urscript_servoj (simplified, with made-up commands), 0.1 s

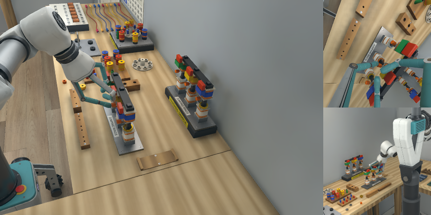R joints 34 61 -78 134 18 -77 84, 455 -228 105, 45 -4 -89, 89 -9 45, 9, tips 0 -1 200, 13 8 146, -13 8 146. Torso joints 497. Base. Camera 285 -829 630, 39 65 -65, 89 -45 8
servoj([0.5911, 1.0716, -1.3623, 2.3367, 0.3066, -1.3482, 1.4658])
rq_move(242)
set_thumb([0.000, -0.001, 0.200])
set_index([0.013, 0.008, 0.146])
set_middle([-0.013, 0.008, 0.146])
set_torso([0.497])
set_base([0.000, 0.000, 0.0000])

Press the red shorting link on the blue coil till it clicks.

servoj([0.5840, 1.0735, -1.3648, 2.3406, 0.2965, -1.3480, 1.4709])
set_thumb([0.000, 0.000, 0.199])
set_index([0.014, 0.008, 0.146])
set_middle([-0.014, 0.008, 0.146])
